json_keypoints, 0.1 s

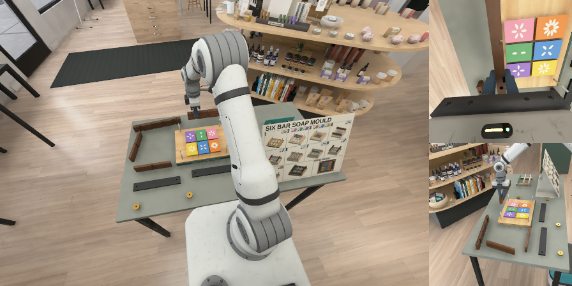R 649 121 964, 0 0 -100, -100 0 0, 18. Base. Camera -4 137 1563, 59 -11 -80, -18 -98 0
{"arm": {"points": [648.6, 120.6, 1084.2, 667.5, 120.6, 964.2, 629.7, 120.7, 964.2]}, "base": [0.0, 0.0, 0.000]}

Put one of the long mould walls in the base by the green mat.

{"arm": {"points": [640.0, 130.6, 1075.9, 649.7, 130.6, 955.9, 629.7, 130.6, 955.9]}}
